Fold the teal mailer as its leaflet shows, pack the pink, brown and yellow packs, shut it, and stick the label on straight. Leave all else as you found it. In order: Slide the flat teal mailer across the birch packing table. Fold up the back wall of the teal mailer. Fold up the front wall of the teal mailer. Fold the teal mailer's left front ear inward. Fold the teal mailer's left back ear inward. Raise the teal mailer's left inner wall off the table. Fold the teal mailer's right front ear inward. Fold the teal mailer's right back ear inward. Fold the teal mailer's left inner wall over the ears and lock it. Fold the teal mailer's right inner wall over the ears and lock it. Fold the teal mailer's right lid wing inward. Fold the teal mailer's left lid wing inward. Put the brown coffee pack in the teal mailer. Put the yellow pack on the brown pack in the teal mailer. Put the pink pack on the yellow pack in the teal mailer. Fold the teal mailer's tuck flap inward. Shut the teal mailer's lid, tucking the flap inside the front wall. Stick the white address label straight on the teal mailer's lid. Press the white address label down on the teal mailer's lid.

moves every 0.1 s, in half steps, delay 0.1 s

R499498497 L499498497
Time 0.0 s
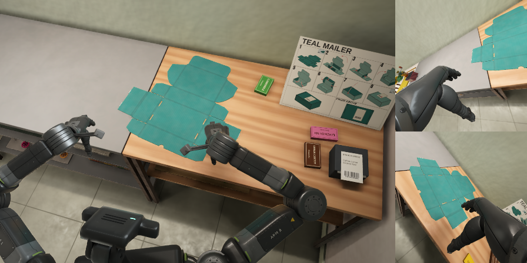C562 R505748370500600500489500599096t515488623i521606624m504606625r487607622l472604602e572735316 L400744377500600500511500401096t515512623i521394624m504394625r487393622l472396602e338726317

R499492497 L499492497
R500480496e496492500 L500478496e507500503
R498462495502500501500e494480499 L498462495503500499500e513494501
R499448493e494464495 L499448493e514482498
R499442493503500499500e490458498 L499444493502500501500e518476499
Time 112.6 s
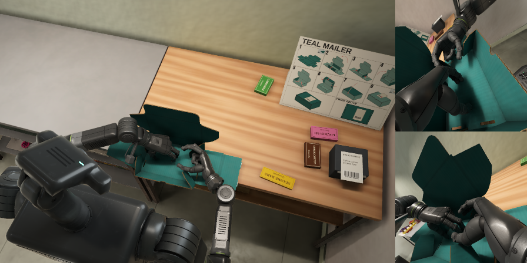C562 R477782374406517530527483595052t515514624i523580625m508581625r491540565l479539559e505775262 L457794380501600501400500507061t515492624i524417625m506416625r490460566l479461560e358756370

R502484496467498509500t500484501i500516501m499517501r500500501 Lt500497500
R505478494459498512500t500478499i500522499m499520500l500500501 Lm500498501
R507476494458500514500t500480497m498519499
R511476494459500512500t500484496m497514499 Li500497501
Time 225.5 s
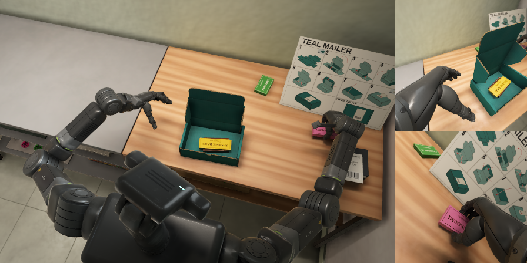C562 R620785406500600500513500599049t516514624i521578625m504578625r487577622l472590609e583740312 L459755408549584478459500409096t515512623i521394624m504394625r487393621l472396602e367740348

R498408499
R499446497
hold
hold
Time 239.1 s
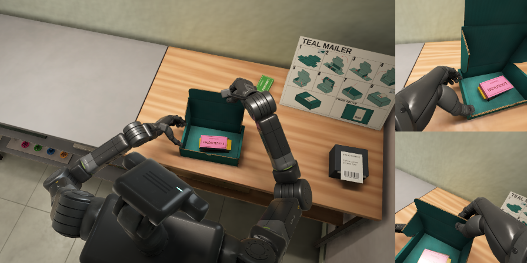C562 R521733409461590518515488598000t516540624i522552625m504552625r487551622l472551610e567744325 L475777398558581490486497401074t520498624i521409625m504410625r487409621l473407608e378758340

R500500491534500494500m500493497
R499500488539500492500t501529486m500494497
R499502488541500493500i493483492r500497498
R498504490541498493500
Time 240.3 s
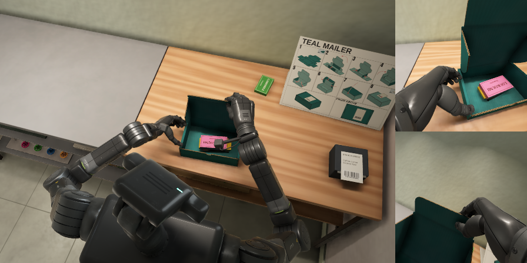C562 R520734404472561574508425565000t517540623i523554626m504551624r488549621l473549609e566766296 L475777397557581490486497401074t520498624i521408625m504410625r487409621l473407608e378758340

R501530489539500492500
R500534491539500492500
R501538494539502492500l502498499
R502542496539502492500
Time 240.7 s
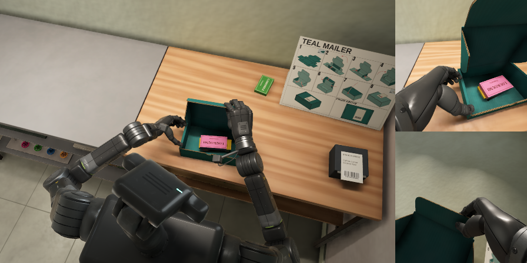C562 R519737401475541588503410543000t517541623i522554626m504551625r488549621l473549609e558774284 L475777397557581490486497401074t520497624i521408625m504410625r487409621l473407608e378758340

R501546498538502493500
R502550501536502493500t501525488i497478489
R503546503529500494500
R504534506517500497500
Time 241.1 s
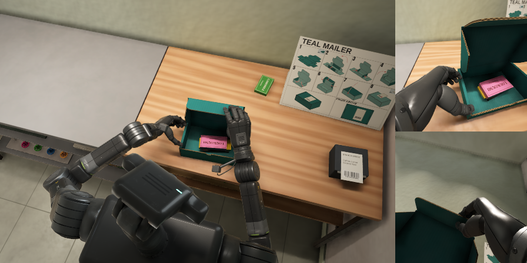C562 R519741399477517596498401517000t516541623i522553626m504552625r487551622l473550610e544779277 L475777397557581490486497401074t520497624i521408625m504410625r487409621l473407608e378758340

Ri498480490m501492496
hold
hold
R503518497t501515494i500489496m500496498r501497499l501499499
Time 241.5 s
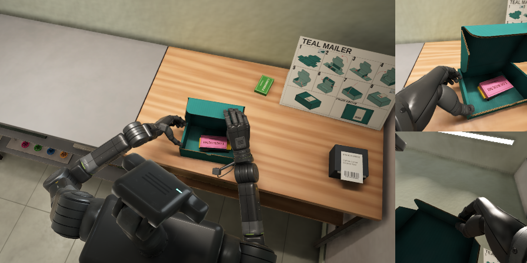C562 R519743399477508597495400507000t515540624i520552625m504552625r487551622l473550609e540780277 L475777397558581490486497401074t520497624i521408625m504410625r487409621l473407608e378758340

R502524490494502504500t500501500i501499500m500499500r500499500l501500500
R504528491484502506500t500499500i501501500m500501500r500501500l500501500
R505528498474500508500t500499500i500501500m500501500r500501499l500501500
R506524505470500508500t500499499i500502499m500501499r500501499l499502500
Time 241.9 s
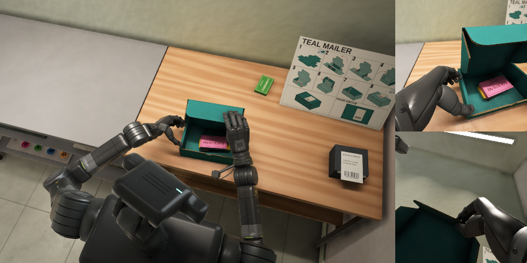C562 R518745397478511597496401510002t515538624i521554626m504554626r487554623l472551610e539780274 L475777397558581490486497401074t520497624i521408625m504410625r487409621l473407608e378758340

R506522505467500509500t501499499i500502499m500501499r500500499l500502500
R506522505467500509500t501493499i500509499m500506499r500506499l501508499
R506520505465500508500t501486500i500515499m501511498r500511498l503519498
R505512504465500510500t500480500i500517500m501511498r501515497l504524497
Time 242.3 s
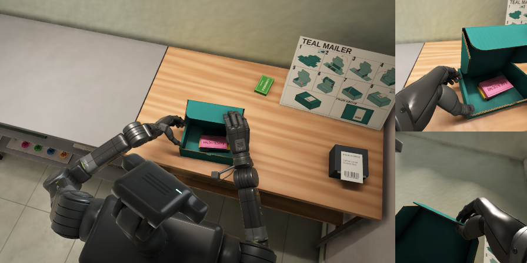C562 R518747396477526594499404527011t515534624i521558625m503562626r486562623l472557610e545779272 L475777397558581490486497401074t520497624i521408625m504410625r487409621l473407608e378758340

R504502502465502508500t499482500i500517500m501514497r501517497l501519499
R503494497467502509500t499490500m501516497r502515497
R503486497468500507500m501512498r502511498l498503501e556478526
R503480497470500508500i500502500m500507499r500500501l498502501e557474533
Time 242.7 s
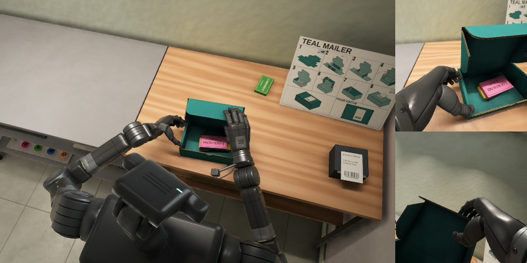C562 R519748395476543587504411546052t515514624i521580625m505582624r488583620l474581608e553777274 L475777398557581490486497401074t520498624i521408625m504410625r487409621l473407608e378758340

R503478499471500506500m499497502r499495502
R503480499471500506500i500498501m499493503r499494502
R504478502471500506500
R503478503471500506500m500496501r500497501
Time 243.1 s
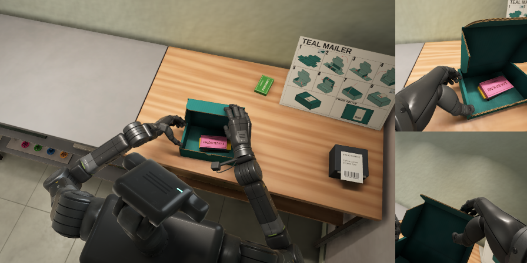C562 R518744394473558577508422562055t515513624i521582625m504584625r488583621l472583609e563772281 L475777397557581490486497401074t520498624i521408625m504410625r487409621l473407608e378758340

R504476506471500506500
R503476508471500506500r500499500
R505478509473500505500
R503486508482500505500
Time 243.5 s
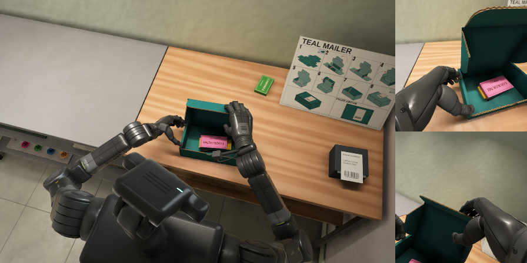C562 R519741394471571564511436576053t515513624i521580626m504581626r488581622l472583609e568767291 L475777398557581490486497401074t520498624i521408625m504410625r487409621l473407608e378758340

hold
hold
hold
hold
hold
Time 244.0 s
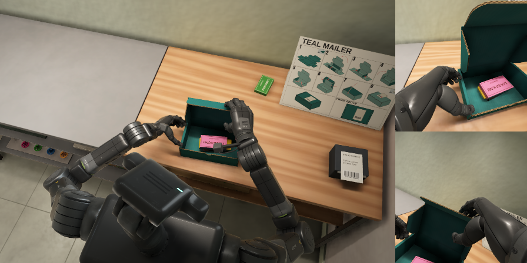C562 R519739395469575559512442580053t515513624i521580626m504581626r488581622l472583609e569764296 L475777398557581490486497401074t520498624i521408625m504410625r487409621l473407608e378758340

hold
R501500503
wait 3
R497482505491508491500
R493466510481516484500
R489450515475520482500
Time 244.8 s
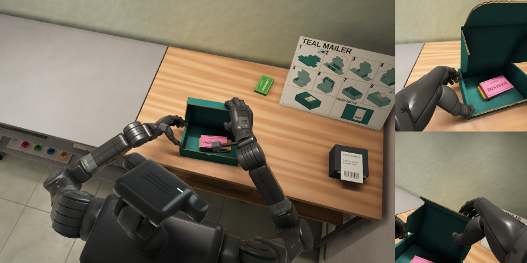C562 R518737395473578557512444582053t515513624i521580626m504581626r488581622l472583609e568764298 L475777397557581490486497401074t520498624i521408625m504410625r487409621l473407608e378758340

R492454518474520484500
R491454524473516487500
R490458531468512492500
R490466540466506497500e479422587
